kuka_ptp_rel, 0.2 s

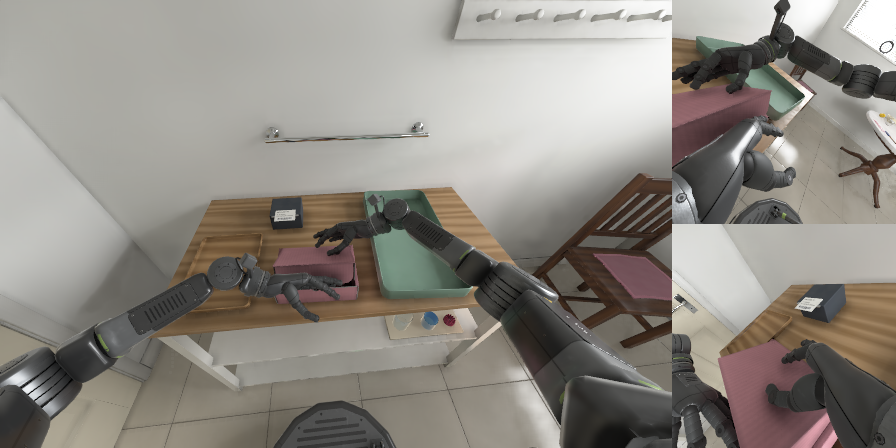R joints 56 26 -59 63 113 -63 5, 508 -29 120, -59 65 -49, 80 57 -21, 72, tips 30 37 122, 24 98 126, 4 150 106, -17 141 101, -39 123 85. L joints 43 44 -62 105 109 -49 15, 326 11 129, -67 -59 -46, -71 69 15, 80, tips 15 -33 124, 21 -106 124, 4 -150 106, -17 -144 99, -41 -124 84. Torso joints 317. Base. Head -5 42. Camera 88 -8 633, 72 -6 -69, -9 -100 0

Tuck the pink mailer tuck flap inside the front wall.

R: PTP_REL {A1 -2.44, A2 1.60, A3 0.91, A4 4.06, A5 -1.97, A6 4.36, A7 -3.19}
R: GRIP(76.3)
L: PTP_REL {A1 0.12, A2 5.51, A3 2.12, A4 4.48, A5 -2.71, A6 2.45, A7 0.01}
L: GRIP(80.0)
L: SET_ring({ring_x -0.2, ring_y -1.9, ring_z -2.0})
L: SET_little({little_x 0.4, little_y 1.8, little_z 2.4})
